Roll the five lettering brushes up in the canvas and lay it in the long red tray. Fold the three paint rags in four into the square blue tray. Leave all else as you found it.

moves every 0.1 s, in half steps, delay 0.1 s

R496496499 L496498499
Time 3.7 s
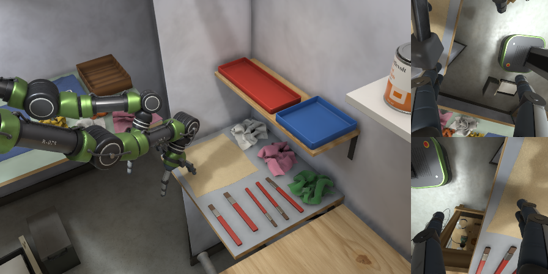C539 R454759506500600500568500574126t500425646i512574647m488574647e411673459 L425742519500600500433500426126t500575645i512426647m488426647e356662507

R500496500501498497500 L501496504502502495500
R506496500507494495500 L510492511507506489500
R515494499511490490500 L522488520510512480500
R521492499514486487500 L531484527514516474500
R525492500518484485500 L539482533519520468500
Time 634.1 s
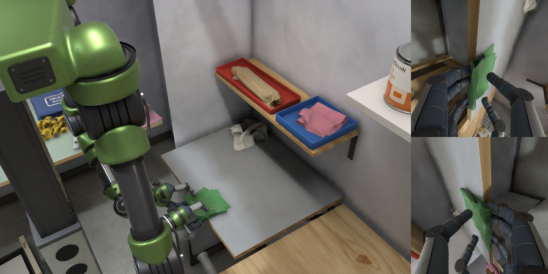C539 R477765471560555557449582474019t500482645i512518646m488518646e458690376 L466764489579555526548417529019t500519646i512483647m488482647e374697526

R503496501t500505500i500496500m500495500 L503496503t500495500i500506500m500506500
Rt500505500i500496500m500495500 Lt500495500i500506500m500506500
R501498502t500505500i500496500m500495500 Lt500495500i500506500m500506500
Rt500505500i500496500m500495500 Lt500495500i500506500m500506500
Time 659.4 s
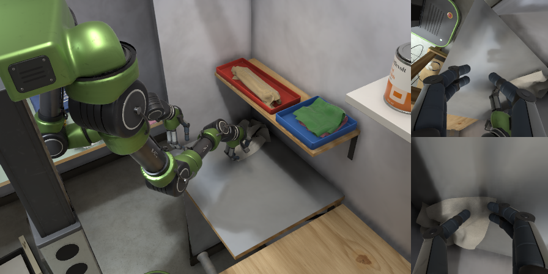C539 R514764544513595528418526450032t500475646i512522646m488524646e457693444 L459742542523597497549492587033t500525646i512476647m488475647e357694497

R503506435i500509502
R501504436498504501500
R501504436501504502500i500509502
R501504436499504503500i500509502
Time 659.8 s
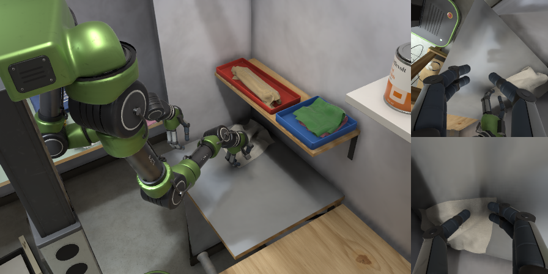C539 R515764535513595528417526451032t500475646i512524646m488524646e454696436 L459742542523597497549492587033t500525646i512476647m488475647e357694497

R501506436499504503500
R500506434499506503500
R500506434499506503500i500508502
R498504435499506503500i500509502
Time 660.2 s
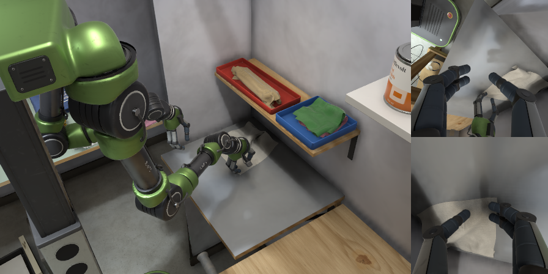C539 R515764526512595527415524453032t500475646i512524646m488524646e451698429 L459742542523597497549492587033t500525646i512476647m488475647e357694497

R498504435
R499504437499504503500
R501506436499504503500
R501506436499506503500i500507502
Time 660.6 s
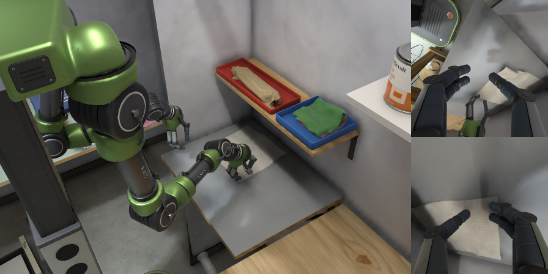C539 R515764518512596526414523455033t500475646i512526647m488524646e448699422 L459742542523597497549492587033t500525646i512476647m488475647e357694497

R500504434499506503500
R498504435498506501500
R498506435498506501500i500506502
R497506437499506503500
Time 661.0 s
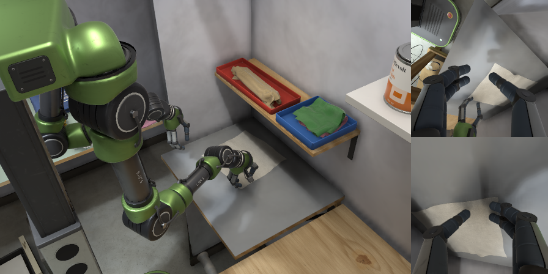C539 R515764508511596526412522458033t500475646i512526647m488524646e444700416 L459742542523597497549492587033t500525646i512476647m488475647e357694497

R497504437499508503500
R497504437499508503500i500506502
R497504436499508503500
R497504436499510503500i500505501
